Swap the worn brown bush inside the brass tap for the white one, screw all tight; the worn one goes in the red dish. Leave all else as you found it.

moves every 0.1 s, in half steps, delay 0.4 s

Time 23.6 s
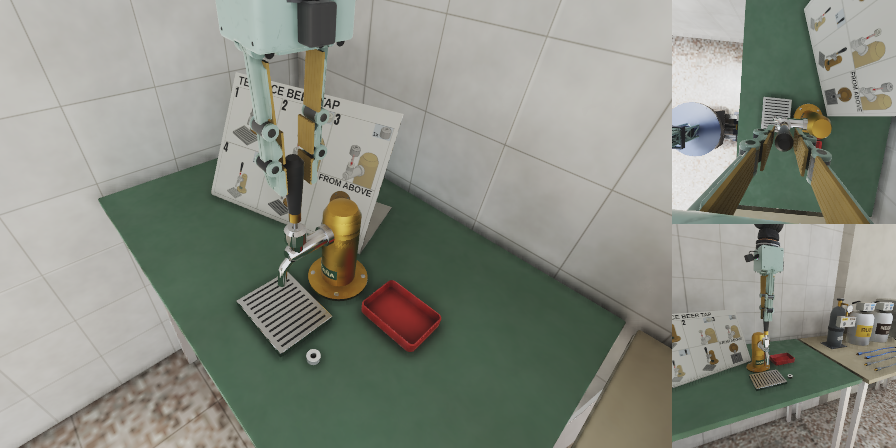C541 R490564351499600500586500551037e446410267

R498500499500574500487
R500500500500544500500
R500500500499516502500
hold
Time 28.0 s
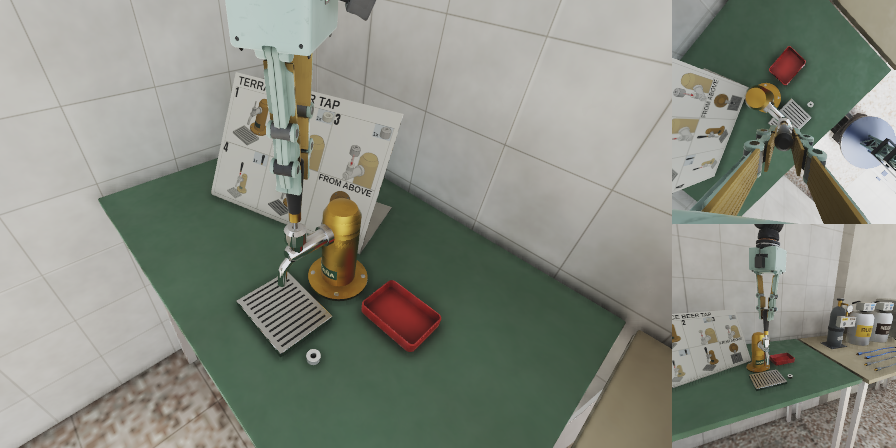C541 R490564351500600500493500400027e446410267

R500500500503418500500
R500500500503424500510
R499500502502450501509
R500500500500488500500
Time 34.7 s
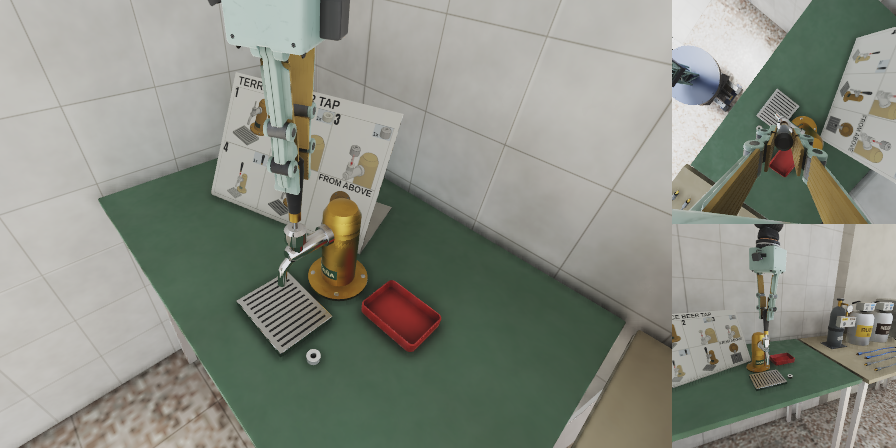C541 R490564351499600500517500599027e446410267

R500500500500416500500
R500500500500416500500
R500500500502418501500
R500500500502418501500
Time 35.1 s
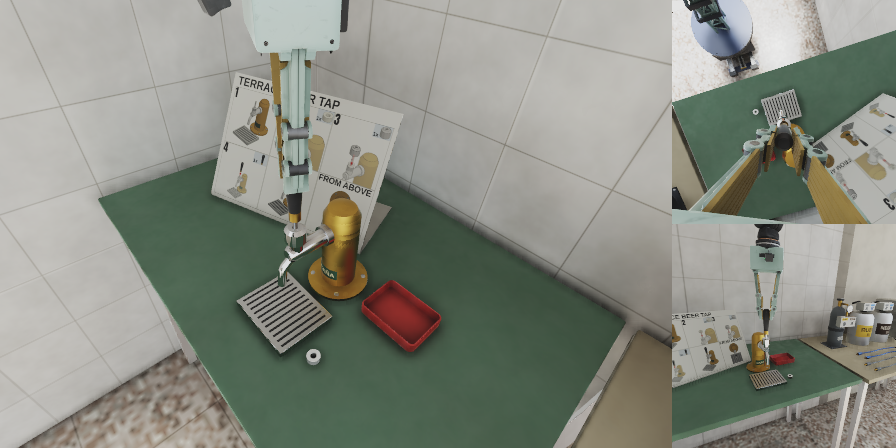C541 R490564351500600500458500591028e446410267

R500500500501416498500
R499500502500416500500
R499500502502418501500
R500500500502418501500
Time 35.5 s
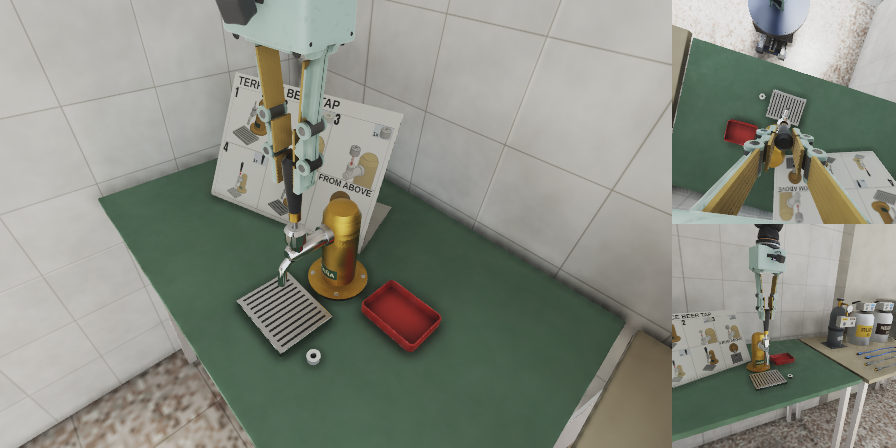C541 R490563351499600500414499551028e446410267

R500500500503416500500
R500500500500416500500
R500500500500418500500
R500500500500418500500
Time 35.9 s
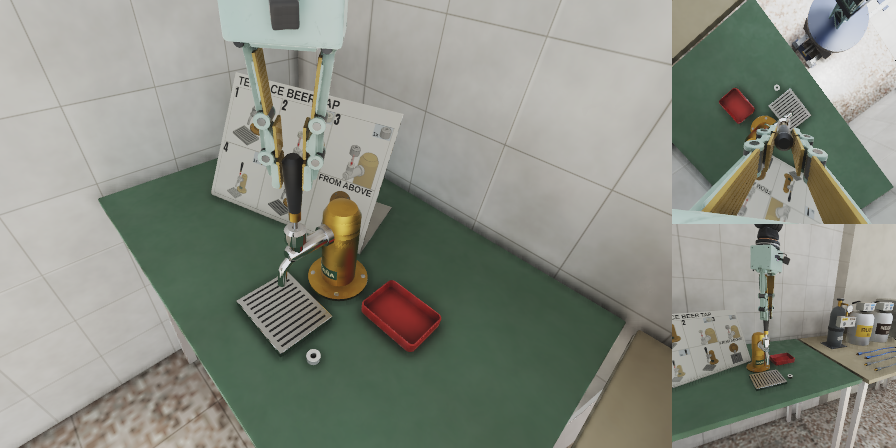C541 R490563351499600500400499494028e446410267

R500500500501416498500
R499500502501416498500
R499500502501416498500
R500500500500418500500
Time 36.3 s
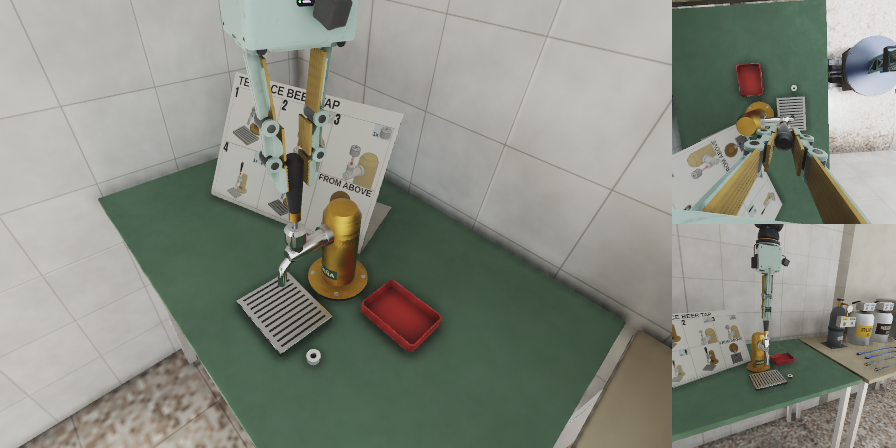C541 R490563351499600500421500438028e446410267

R500500500502418501500
R500500500503418500500
R499500502503416500500
R499500502501416498500
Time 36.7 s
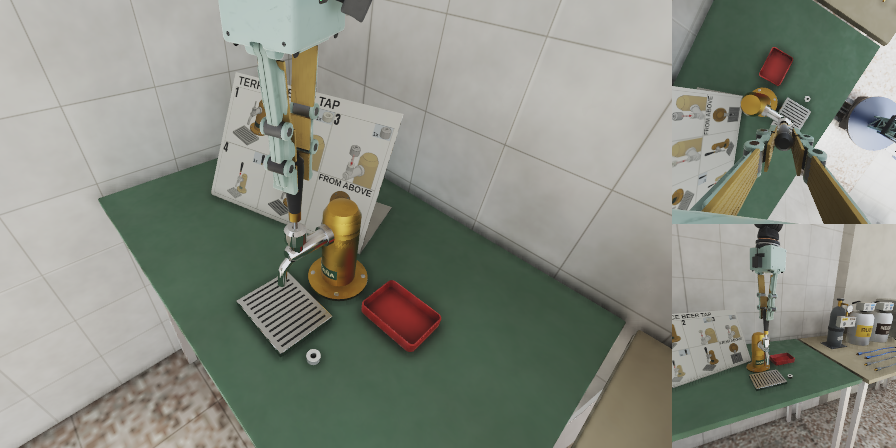C541 R490563351500600500471500404028e446410267

R500500500502416501500
R500500500502418501500
R500500500502424501510
R499500502501450498509
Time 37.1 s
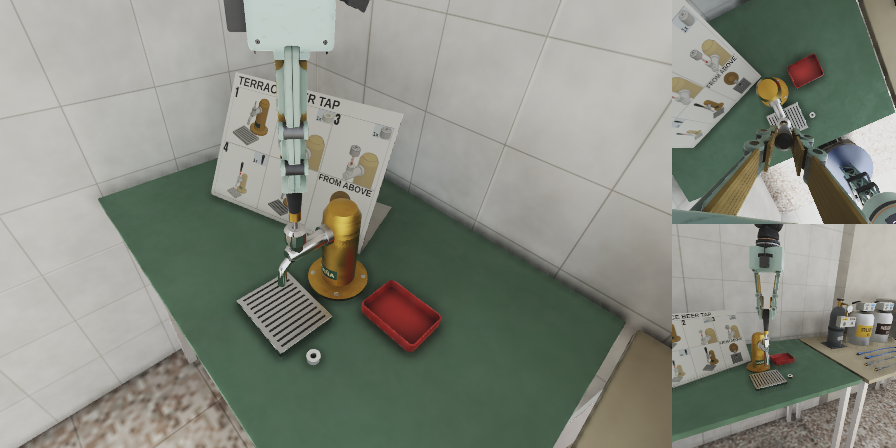C541 R490563351500600500530500405028e445410267

R500500500502486501500
R498500499502532501500
R501500498500566500500
R500500500500582500500
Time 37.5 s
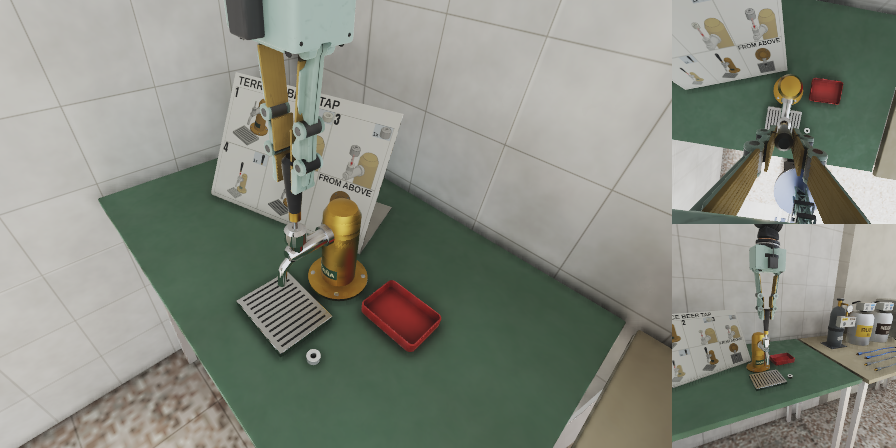C541 R490563351500600500576500436028e445410267

R500500500500586500500
R501500498500586500500
R499500502499584502500
R500500500499584502500
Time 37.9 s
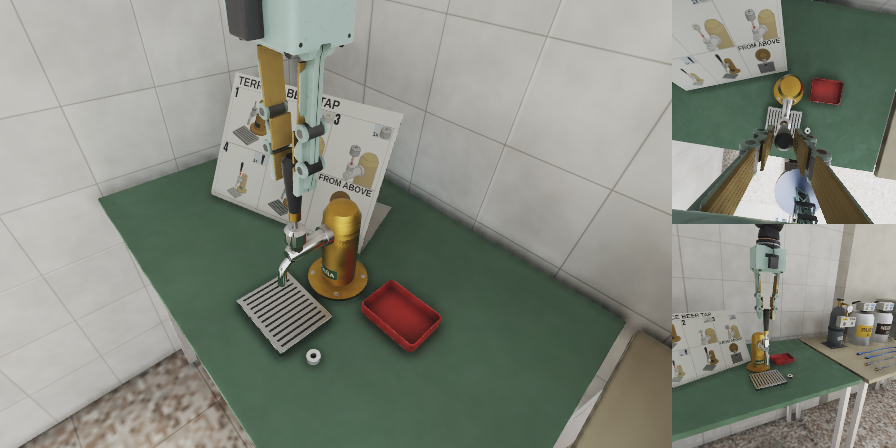C541 R490563351500600500557500418037e445410267

R500500500500584500500
R500500500500584500500
R500500500500584500500
R500502500499586502500
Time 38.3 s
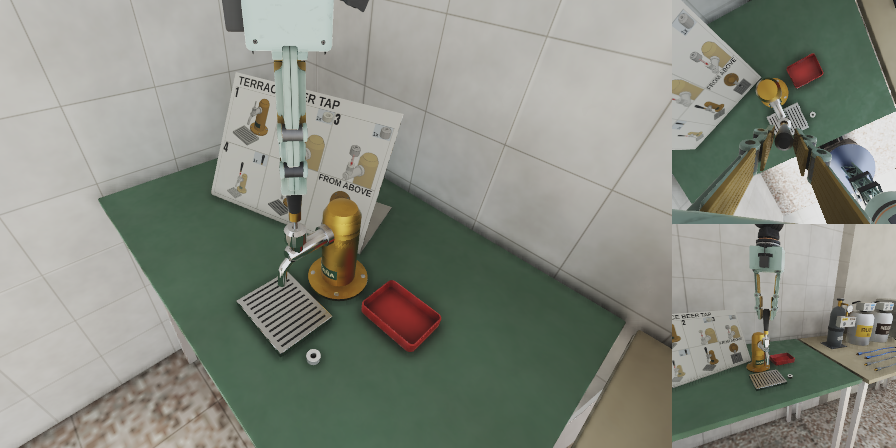C541 R490563351499600500498500400037e446410267

R498498499500586500500
R500500500500584500500
R500500500500584500500
R500500500499578502481
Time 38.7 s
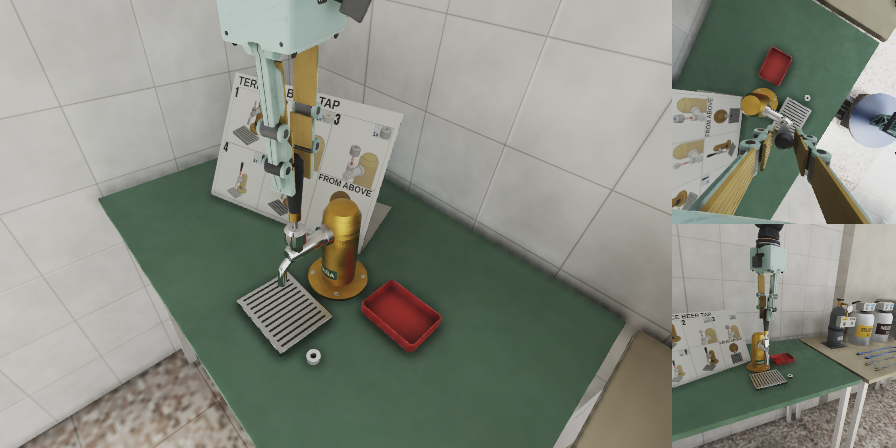C541 R490564351499600501441500419037e446410267

R500500500499550502500
hold
hold
hold
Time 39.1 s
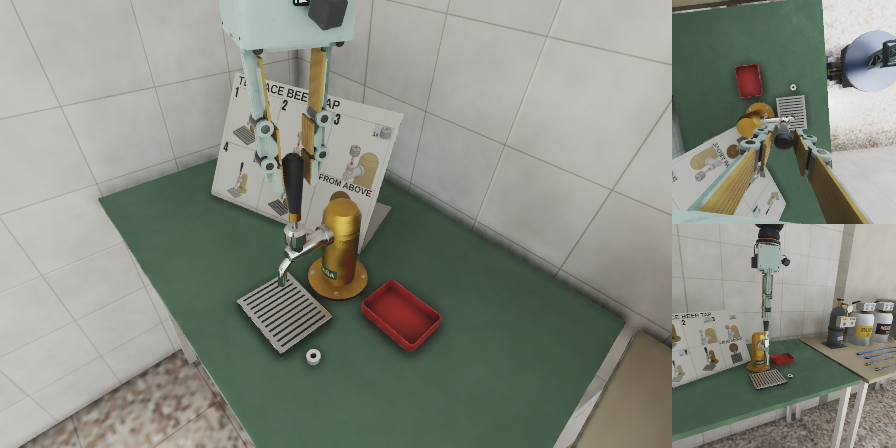C541 R490563351500600501405500468037e445410266

hold
hold
hold
R500500500500466500500
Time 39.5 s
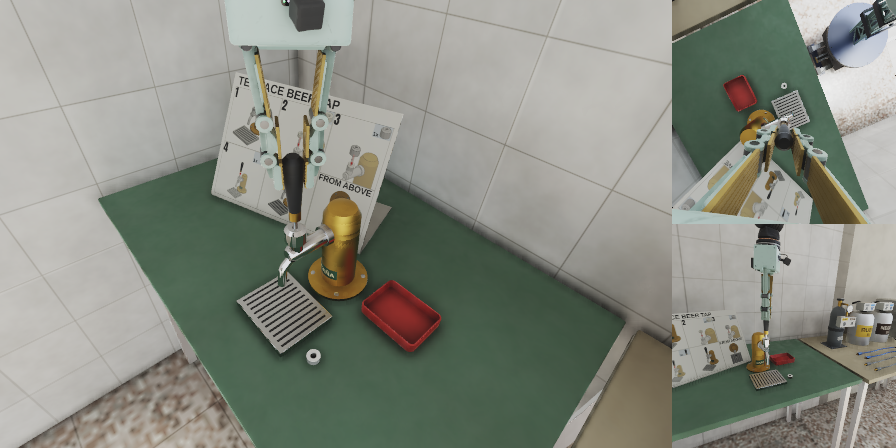C541 R490563351499600501402499482027e446410266

R500500500500432500500
R500500500500416500500
R500500500501416498500
R500500500501416498500
R500500500501416498500
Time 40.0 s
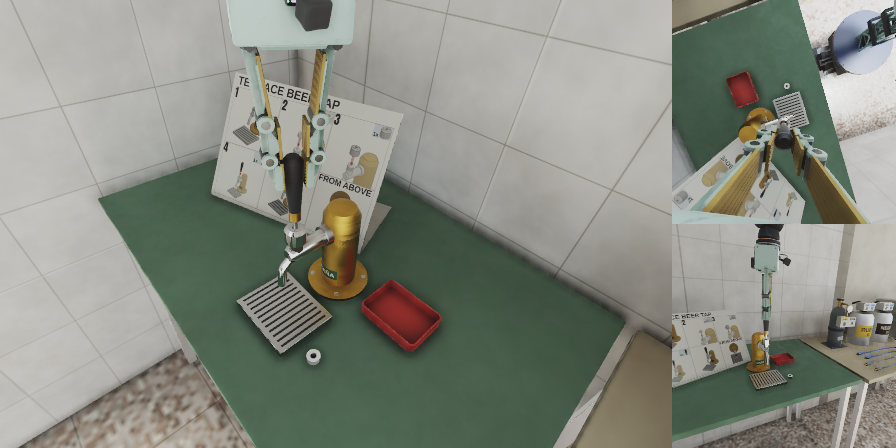C541 R490563351499600500409499460027e446410267

R500500500501416498500
R500500500501414498500
R500500500503414500500
R500500500503416500500
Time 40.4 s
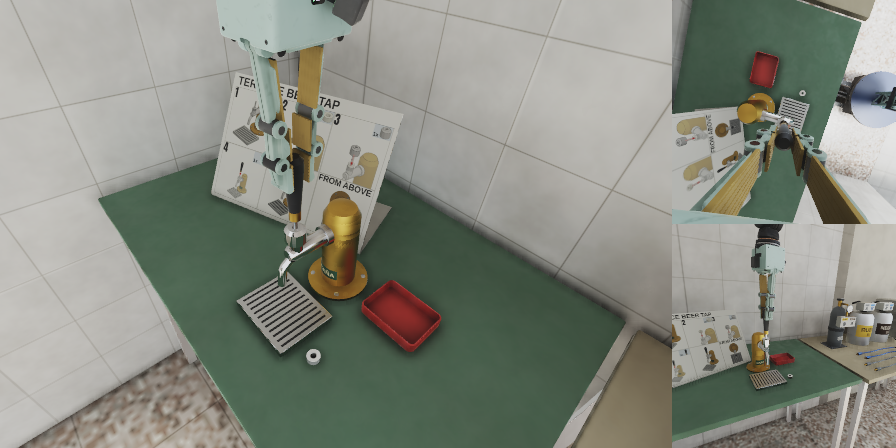C541 R490563351499600500448499415027e446410267

R500500500503416500500
R500500500503416500500
R500500500503416500500
R500500500503416500500
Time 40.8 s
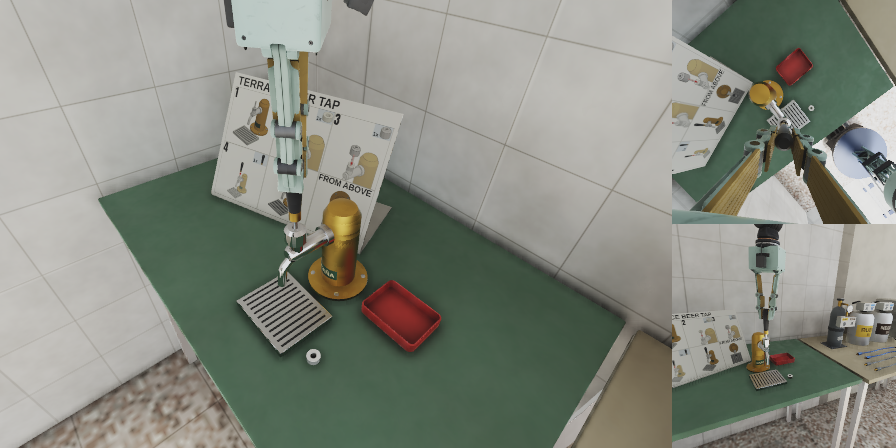C541 R490563351499600499507500400027e445410267

R500500500502422501500
R499496502502450501500
R499494502500480500500
R499492502
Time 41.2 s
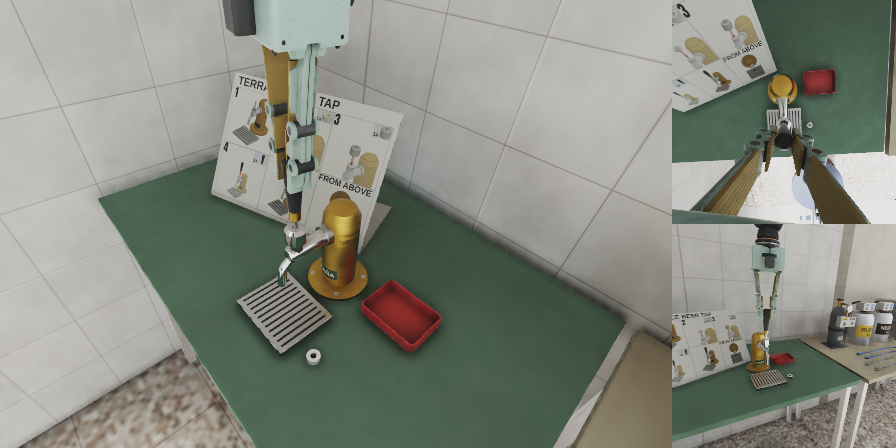C541 R490563351500600500563500422027e445410267

hold
hold
hold
R500482500502502501500
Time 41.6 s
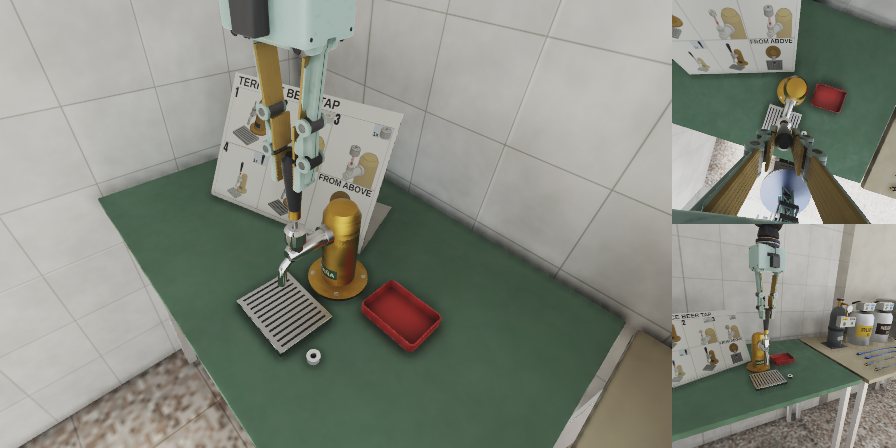C541 R490562351500600500579500439027e445410266

R499464502502508501500
R489460509502536501500
R476476517500564500500
R464504526499576502500
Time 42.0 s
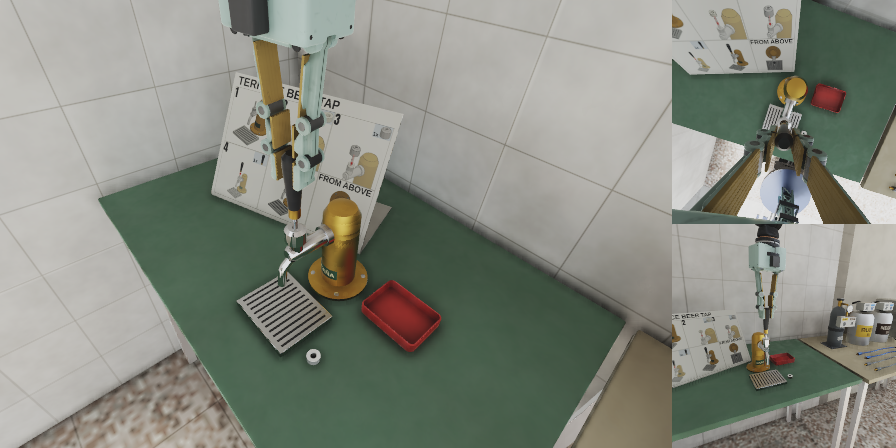C541 R490561351500600500579500438027e445409266

R455526532499576502500
R456544535500576500500
R457548533500578500500
R459550530502578501500
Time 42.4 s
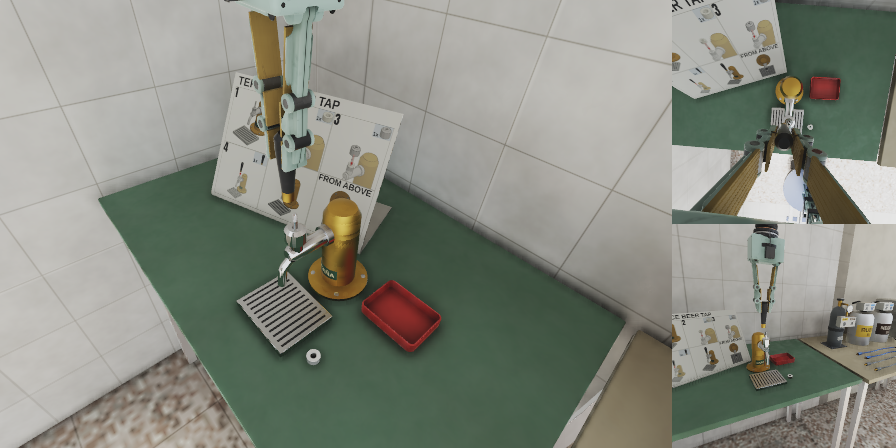C541 R486556354500600501550501414027e442408265

R461554526502576501500
R464558526502576501500
R465558524502580501500
R468562524502580501500
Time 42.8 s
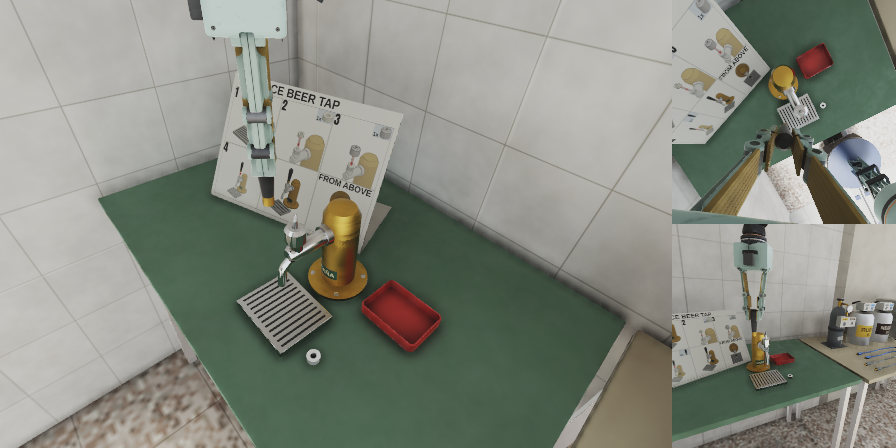C541 R477565361500600500497500400027e439413273

R469566522502580501500
R473566520502580501500
R476566517502582501500
R480568515502580501500
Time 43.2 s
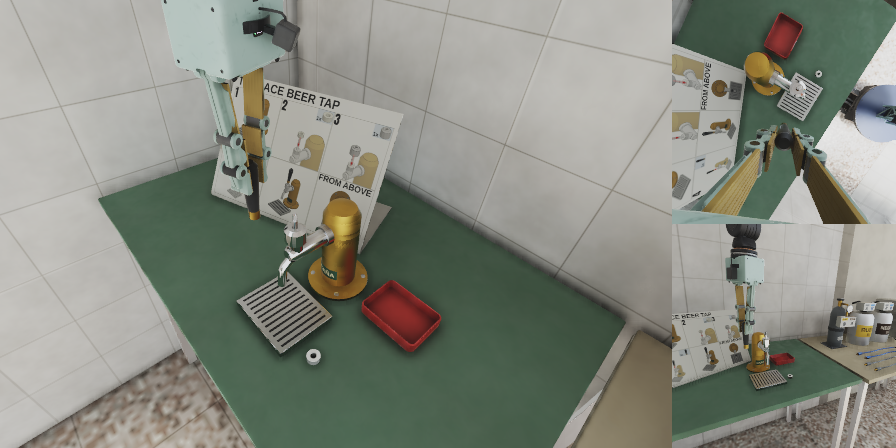C541 R470578366499600500443500418027e437419281

R481570513501580498500
R485572511501580498500
R489572509503580500500
R494566505502570501500
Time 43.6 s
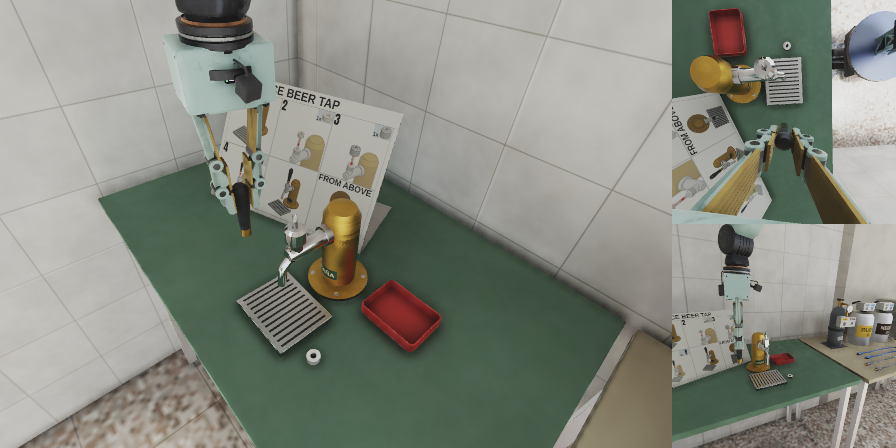C541 R465592370499600500407499463027e437427289

R498556503502556501500
R499542502502534501500
R500526500
R500512497
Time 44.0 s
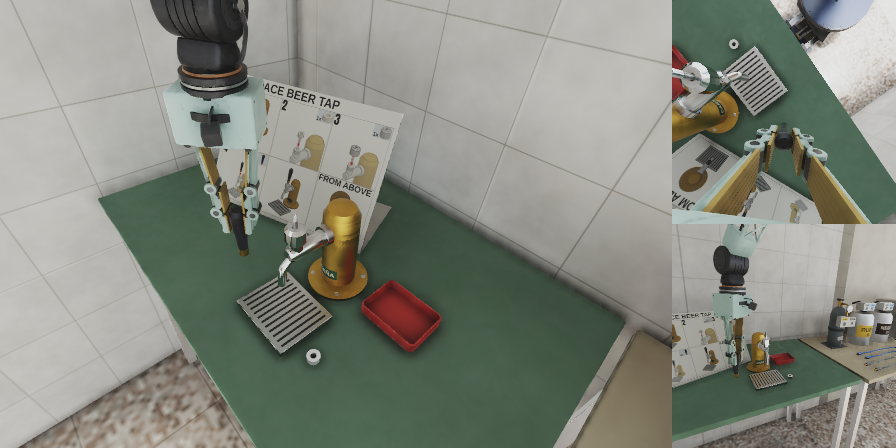C541 R462607372499600500402499517027e437435297

hold
R500500500
hold
hold
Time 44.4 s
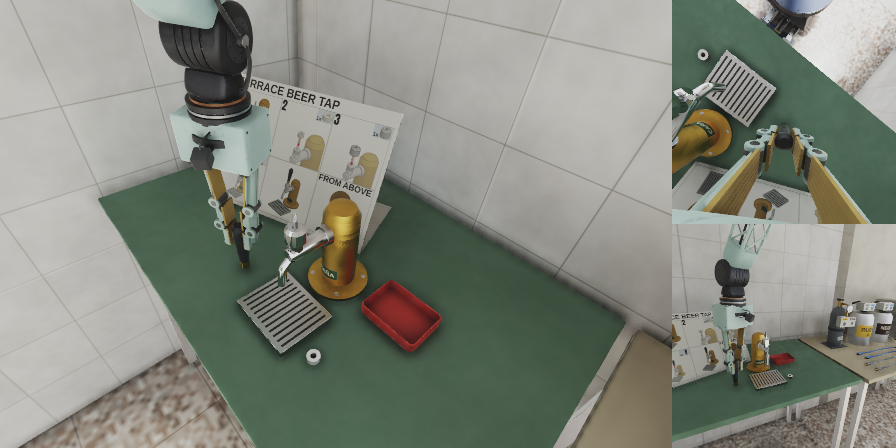C541 R462613372499600501405499532027e438439299

R501502498498500499500
R502504497497500498500
R501506498
R500506500
R498506499
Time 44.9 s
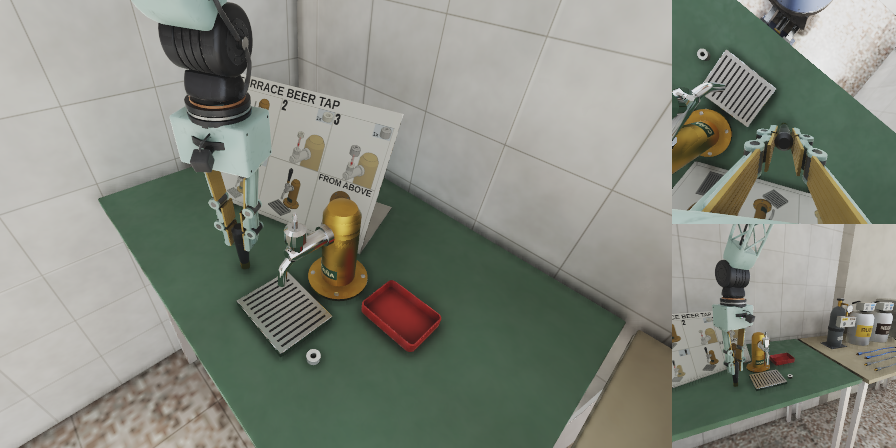C541 R462613372499600501405499532027e438439299

R500508500
R500508500
R500510500
R500500500
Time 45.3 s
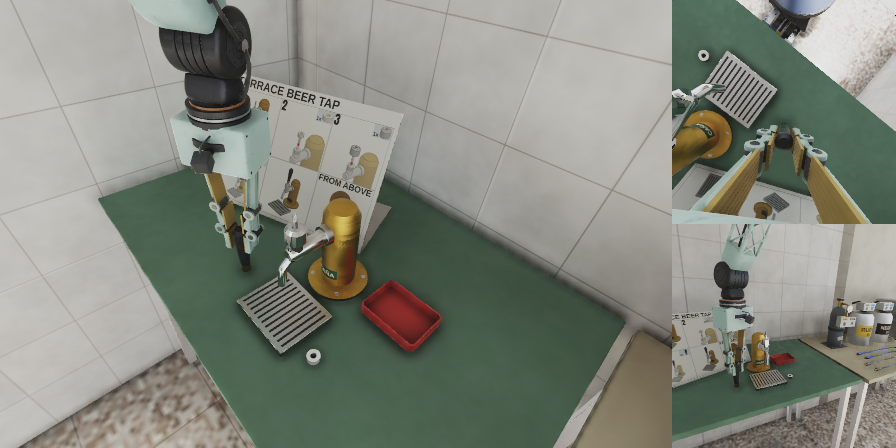C541 R462615372500600499405500532027e438440300

hold
hold
hold
hold
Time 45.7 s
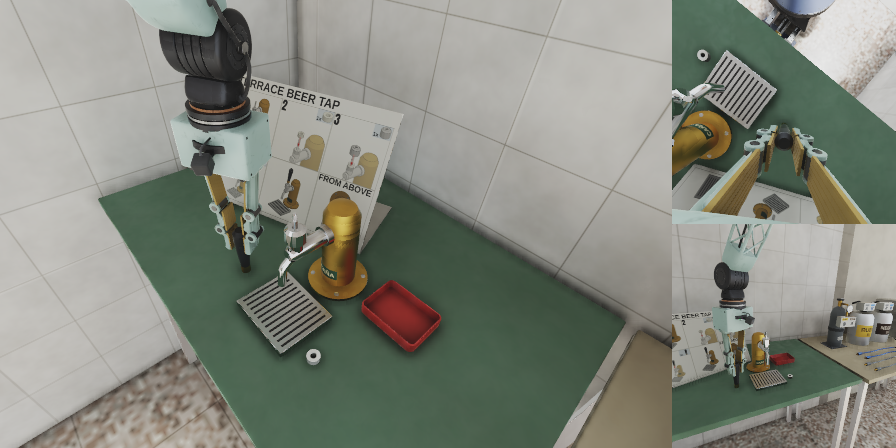C541 R462615372500600500405500532027e438440300

hold
R500500500500500500521
hold
hold
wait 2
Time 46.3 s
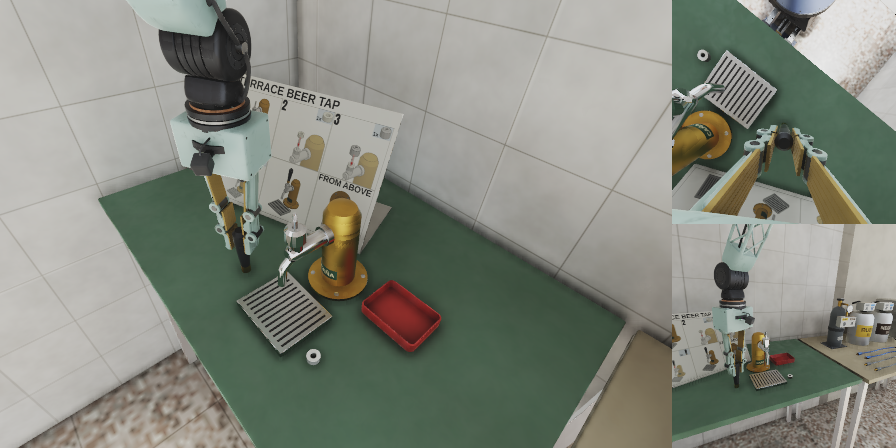C541 R462615372500600500405500532027e438440300

hold
hold
hold
hold
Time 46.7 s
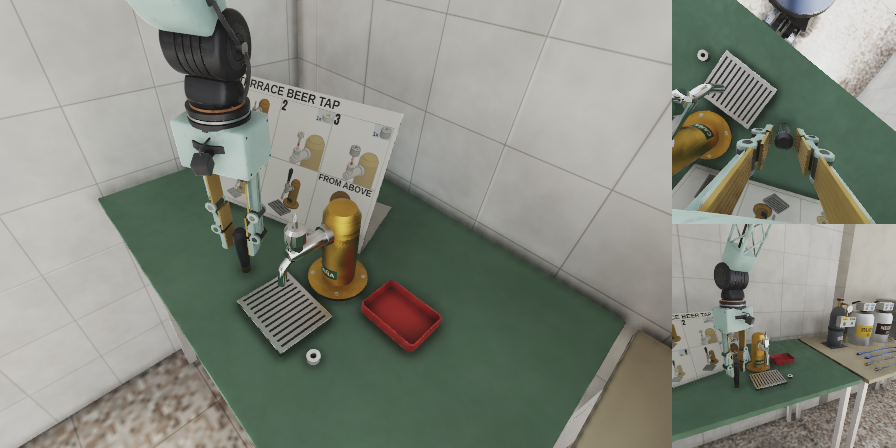C541 R462615372500600499405500532048e438440300

hold
hold
R500482500500500500504
R500460500
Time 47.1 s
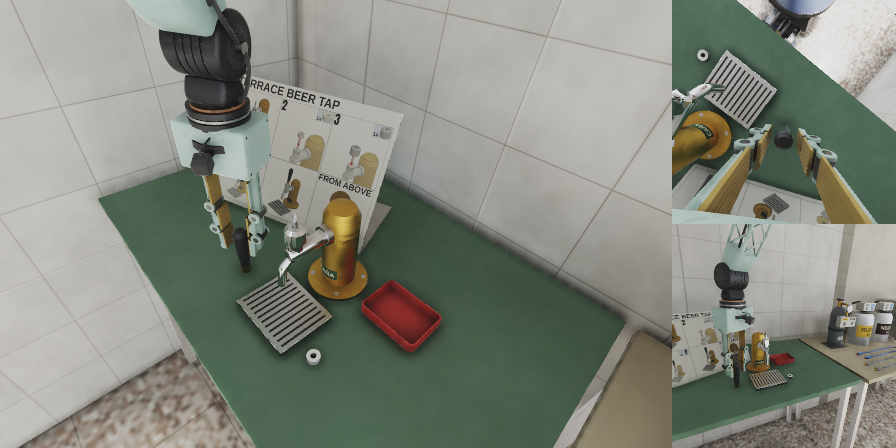C541 R462615372500600499405500532048e438440300

R500436500
R500430500500504500500
R499436502500524500500
R501446498500548500500
R505456496500566500500
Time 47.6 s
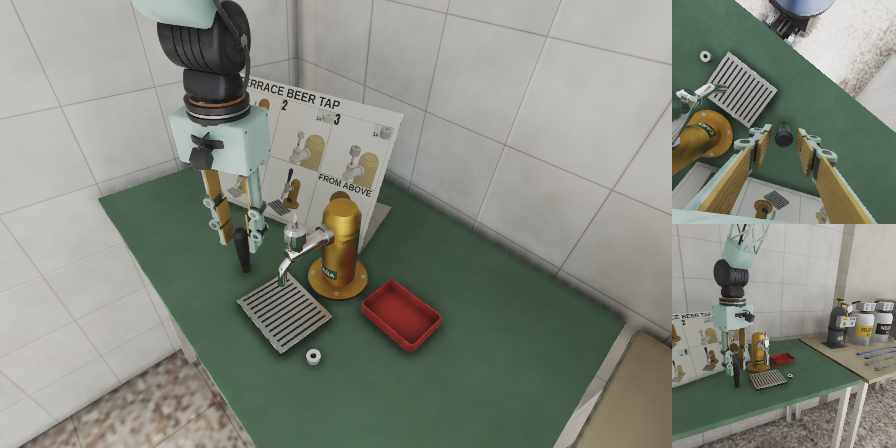C541 R462610372500600500405500532052e437436297

R511458491499574502500
R515460489499578502500
R519462487499580502500
R520464485499580502500
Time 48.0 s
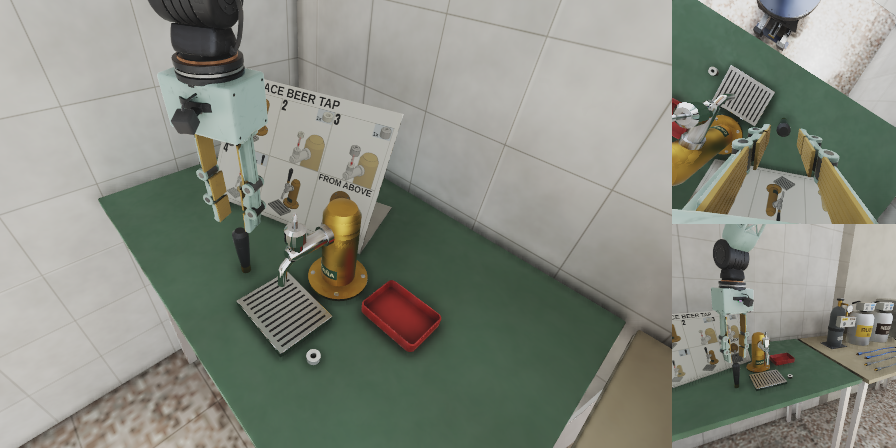C541 R463597372501600501415500553052e435429291

R523466485500578500500
R524466483498578499500
R526468481498578499500
R528472481499580502500
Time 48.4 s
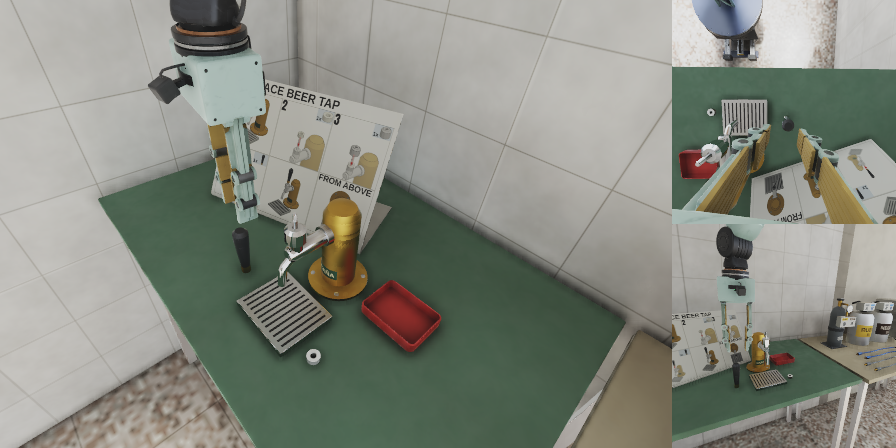C541 R466589369500600501457500590052e437424286

R528472478499580502500
R528474478500578500500
R528474478498578499500
R532476476498578499500
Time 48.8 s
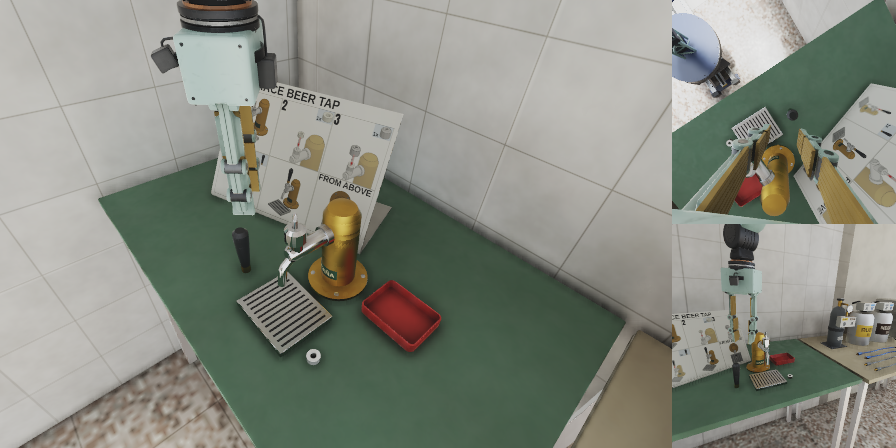C541 R471582366500600501512499599052e439420282

R534478477497578500500
R532480476499578502500
R534482477500578500500
R535484476498580499500
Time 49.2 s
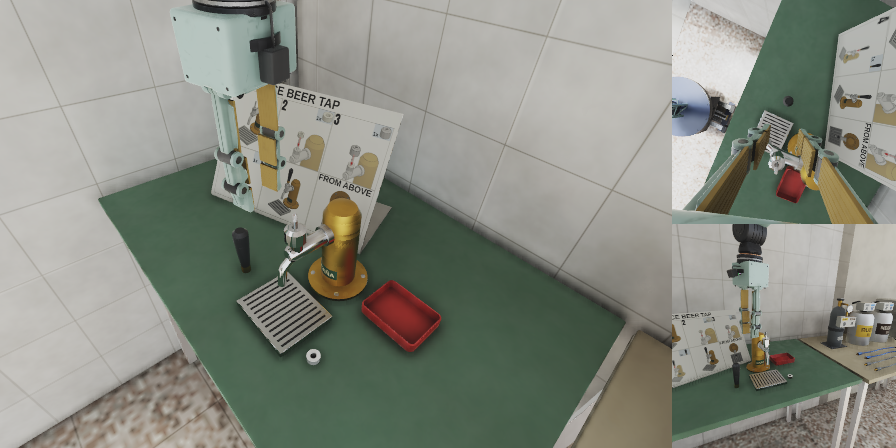C541 R477577361500600501564499577052e441416277

R534490477498580499500
R534500477498578499500
R528508478500572500500
R517514487500550500500
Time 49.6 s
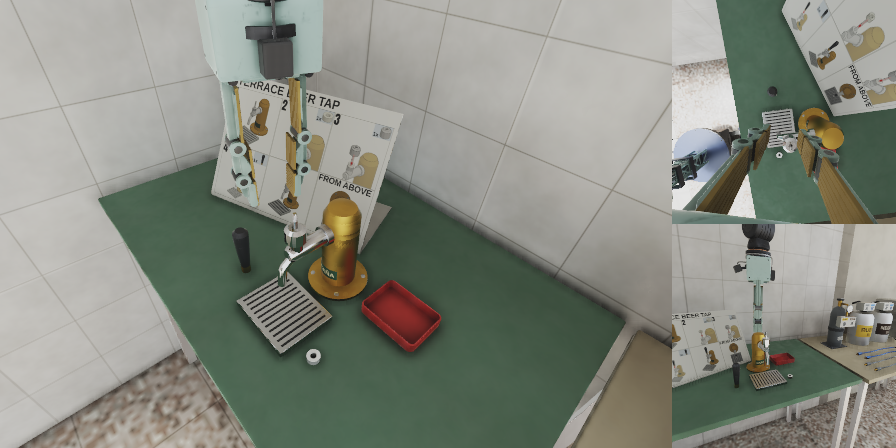C541 R484572356500600501595500530052e444414272

R508516496498524499500
R500510500
hold
hold
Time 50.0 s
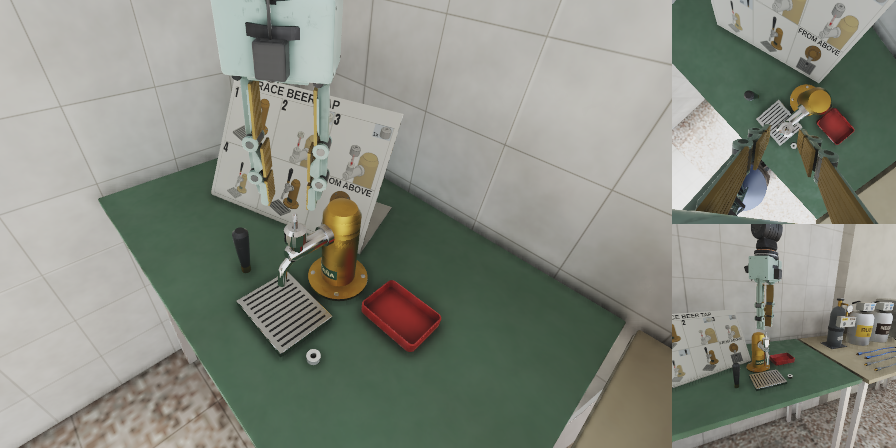C541 R490573352499600501597501476052e448414271

hold
R502516501
R503530500
R503550500
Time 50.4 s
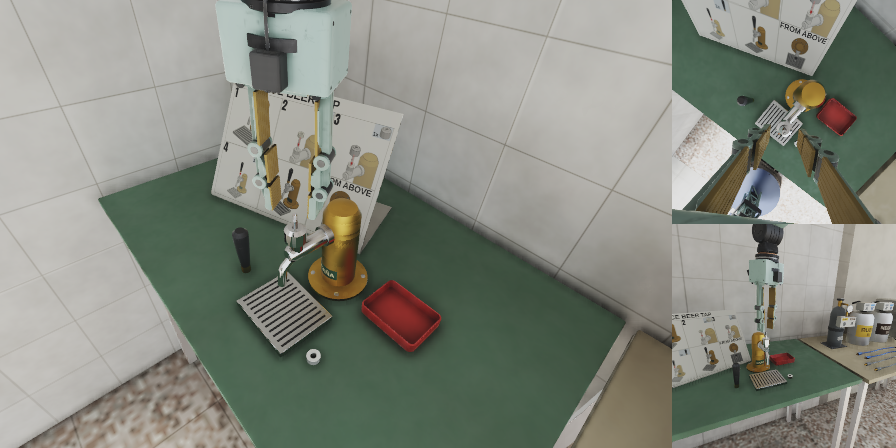C541 R490574351500600500596500471052e448415271

R500556500
R500550500
R500538500
R500524500
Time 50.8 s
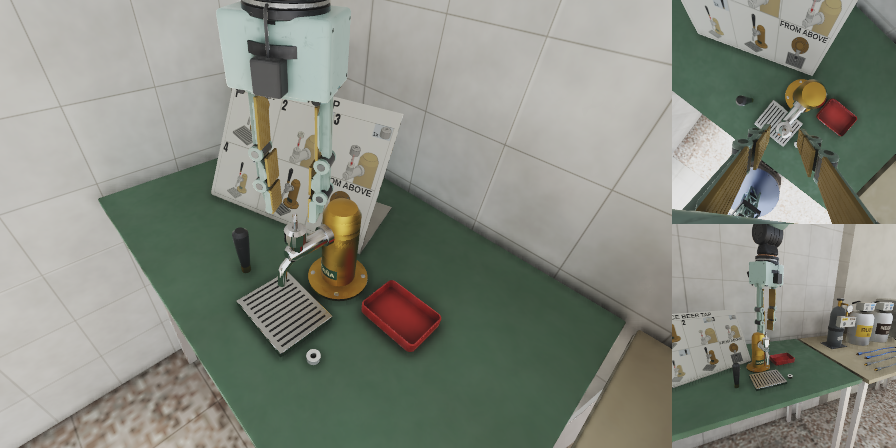C541 R491579351500600500596500471052e449417274

R500516500
hold
R500502500
hold
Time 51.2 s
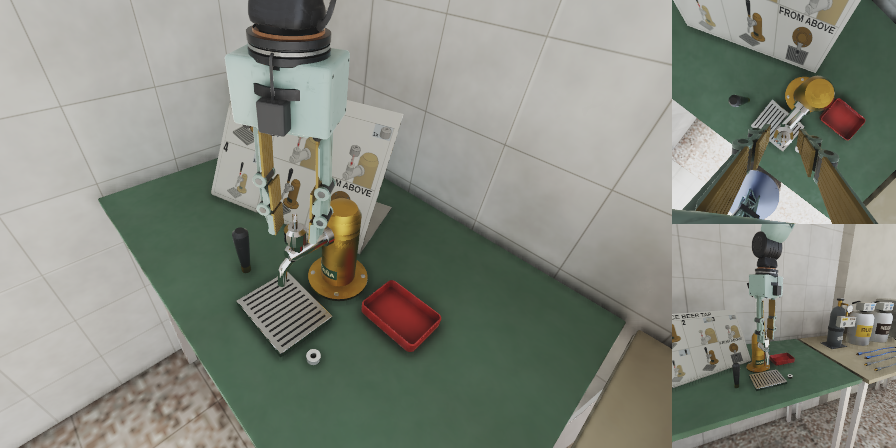C541 R491588351500600499596500471052e451421278

R500500500501500498472
hold
hold
hold
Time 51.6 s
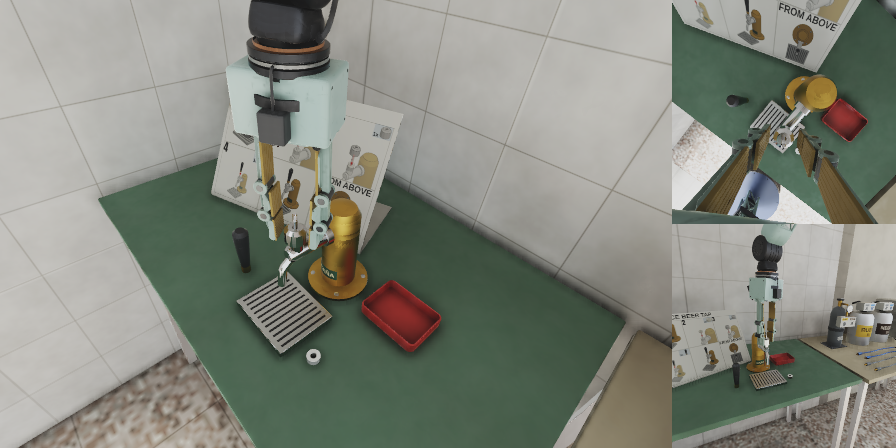C541 R490590351500600500596500471052e451422278

hold
hold
R500500500500494500500
R500500500500466500500
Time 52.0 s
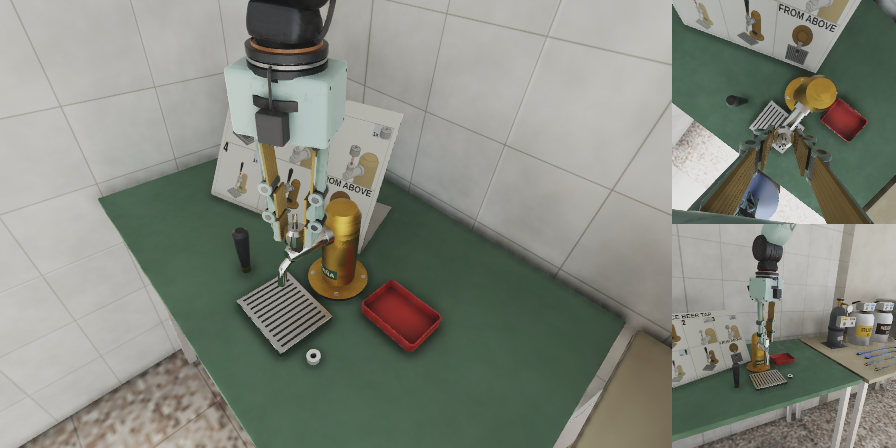C541 R490589351501600500596499471035e451421278

R500500500500436500500
R500500500500420500500
R500500500500416500500
R500500500500416500500
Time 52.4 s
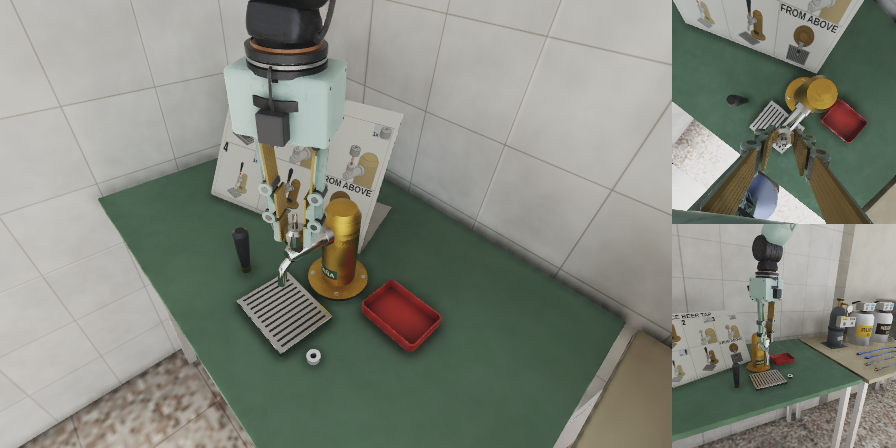C541 R490589351501600500598499480034e451421278

R502500501500416500500
R502500501500418500500
R502500501498418499500
R502500501498416499500
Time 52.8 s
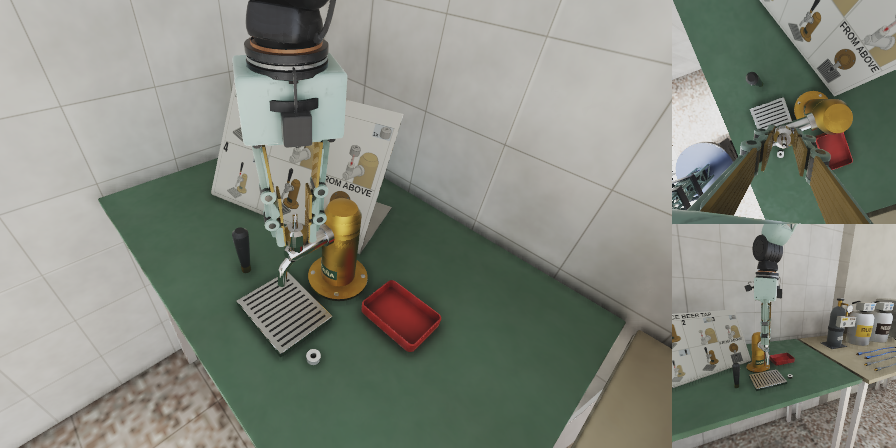C541 R490589351500600501592499538034e451421278

R502500501498416499500
R502500501500418500500
R502500501500418500500
R502500501500416500500
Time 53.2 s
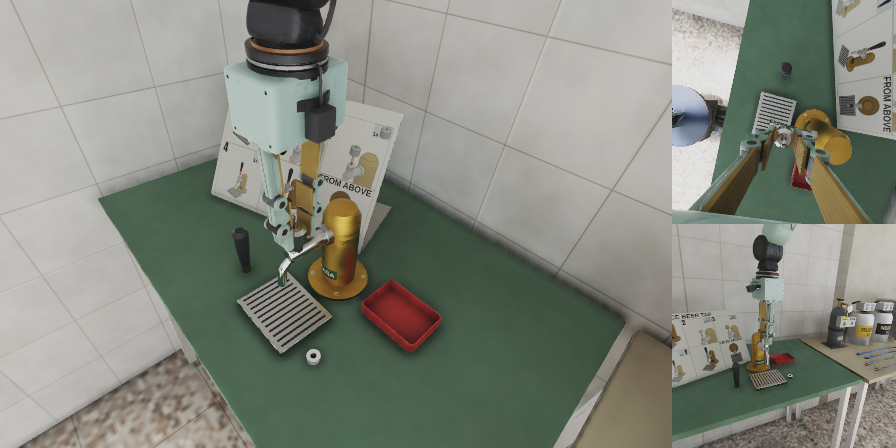C541 R490589351500600500554499584034e451421278

R502500501498416499500
R502500501498416499500
R502500501498416499500
R502500501498418499500
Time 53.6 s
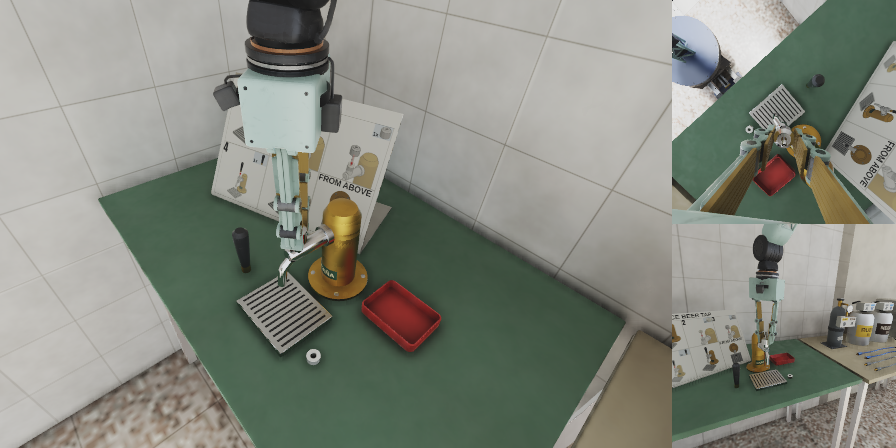C541 R490589351500600501497499600034e451421277

R502500501498418499500
R502500501498416499500
R502500501500416497500
R502500501500416497500
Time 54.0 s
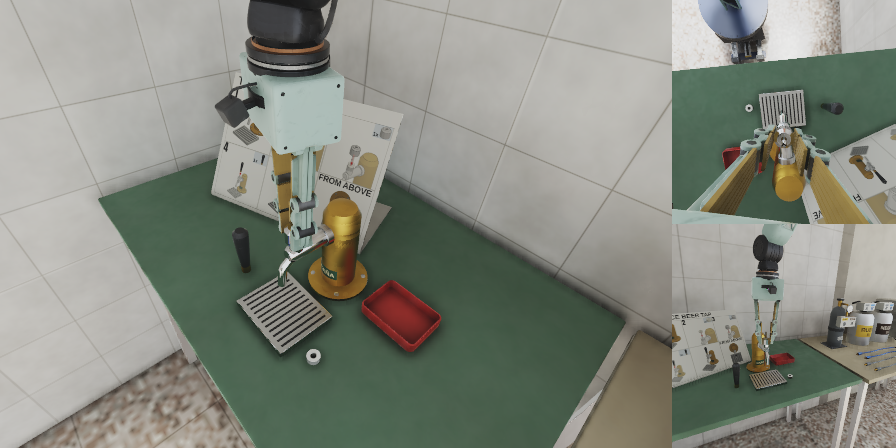C541 R490589351500600500441499581034e451421277

R502500501500416497500
R500500503501418498500
R500500503501418498500
R500500503501416498500
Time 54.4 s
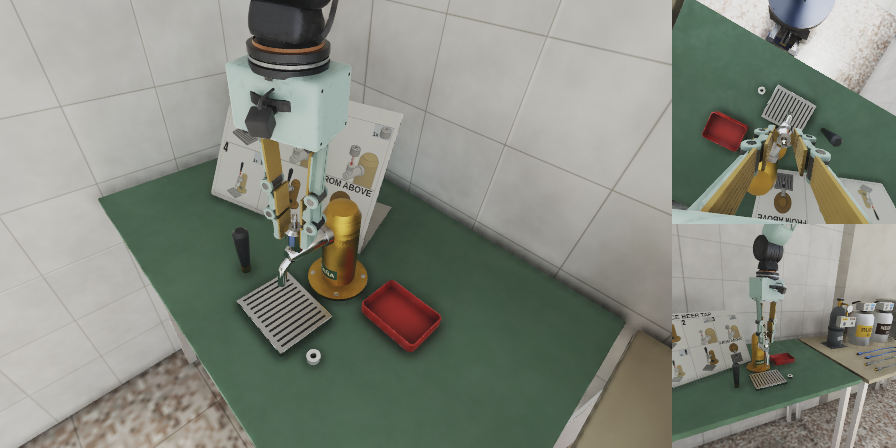C541 R490589351500600500405500533034e451421277

R500500503501416498500
R500500503501416498500
R500500503501418498500
R500500503501418498500
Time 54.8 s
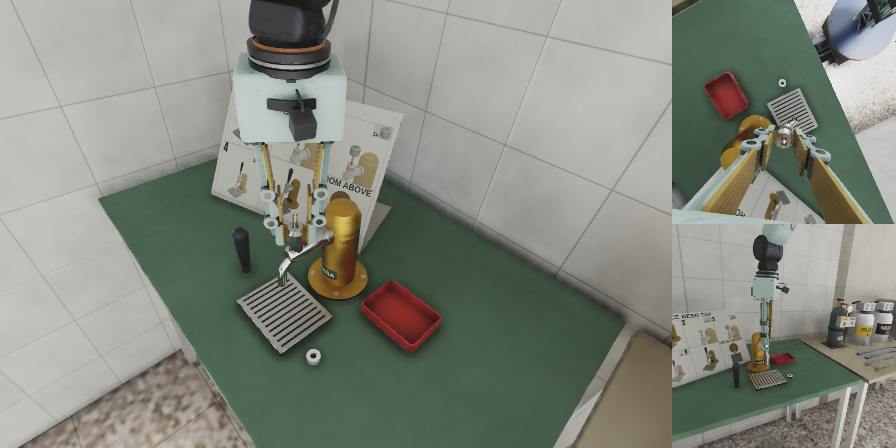C541 R490589351500600500404500473034e451421278

R500500503501416498500
R499500502501416498500
R499500502501416498500
R499500502501418498500
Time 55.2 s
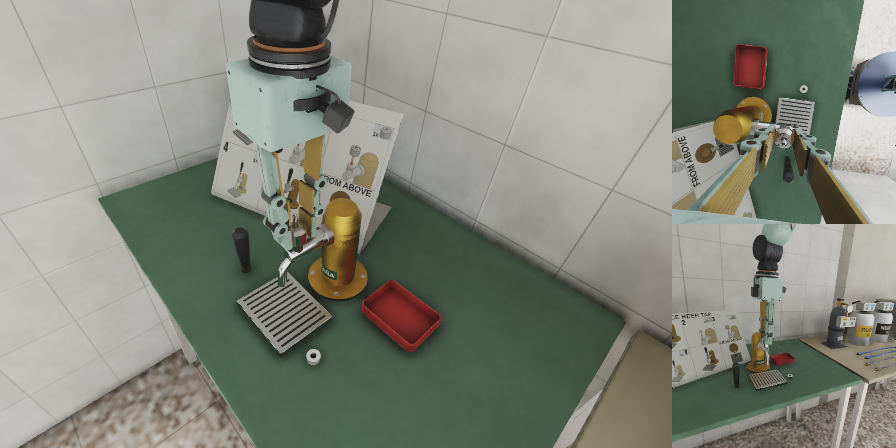C541 R491589351500600500436500424034e451422278

R500500500501418498500
R500500500501416498500
R500500500501416498500
R500500500500416500500
